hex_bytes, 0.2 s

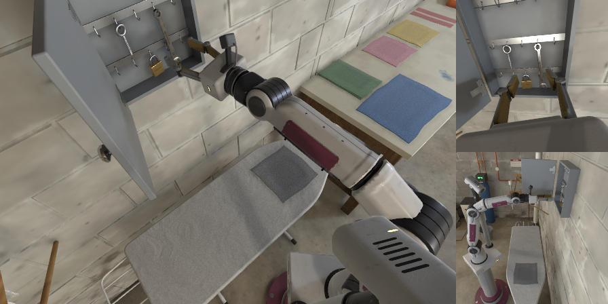R -144 367 565, -72 3 69, 68 -13 72, 70. Camera 1892, -6 82 57, 100 7 0

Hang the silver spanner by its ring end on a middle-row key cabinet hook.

82C79373F82E80580283F
